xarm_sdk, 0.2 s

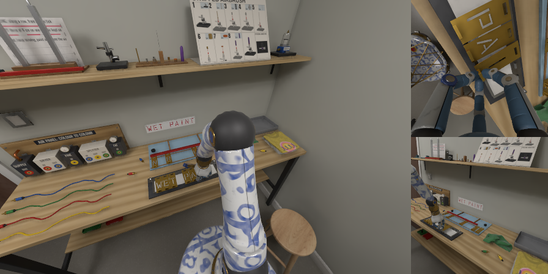R 489 -34 897, 24 -3 -97, 57 -80 17, 6, tips 0 -9 145, 11 6 147, -10 5 145. Base. Camera 21 120 1577, 73 -27 -62, -35 -94 0
arm.set_servo_cartesian([488.6, -33.9, 897.3, 170.1, -10.3, 37.1])
arm.set_gripper_position(34)
arm.move_thumb(0.0, -8.9, 145.2)
arm.move_index(11.4, 6.2, 147.2)
arm.move_middle(-9.5, 4.9, 145.3)
base.move(0.0, 0.0, 0.0)

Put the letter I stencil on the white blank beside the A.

arm.set_servo_cartesian([488.4, -34.7, 892.1, 170.6, -10.7, 36.9])
arm.set_gripper_position(0)
arm.move_thumb(0.0, -5.6, 143.4)
arm.move_index(1.9, 0.7, 141.9)
arm.move_middle(-3.8, 5.2, 143.1)
base.move(-0.1, 0.0, 0.0)
